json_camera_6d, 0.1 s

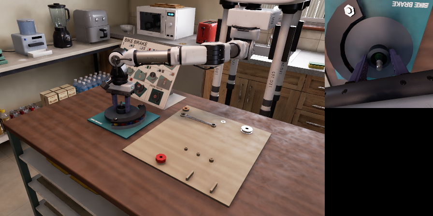R -177 1 1029, -2 89 46, -94 -18 30, 46. Base. Camera 536, 2 -89 -46
{"arm": {"position": [-0.177, 0.001, 1.029], "rotation": [-0.348, 0.426, -0.835, -0.937, -0.180, 0.299], "gripper": 0.046}, "base": [0.000, 0.000, 0.000]}

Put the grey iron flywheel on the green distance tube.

{"arm": {"position": [-0.177, -0.001, 1.029], "rotation": [-0.348, 0.424, -0.836, -0.937, -0.180, 0.299], "gripper": 0.061}, "base": [0.000, 0.000, 0.000]}
